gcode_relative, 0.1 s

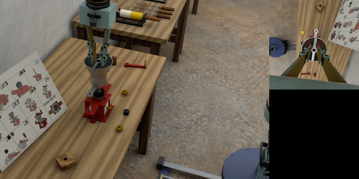R 897 342 292, 0 0 -100, 100 0 0, 27. Camera 446 1470 1078, 20 -77 -61, -95 -29 6

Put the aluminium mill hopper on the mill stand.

G91 G1 X-0.1 Y0.2 Z-8.7 A0.0 B0.0 C0.0 S17.5
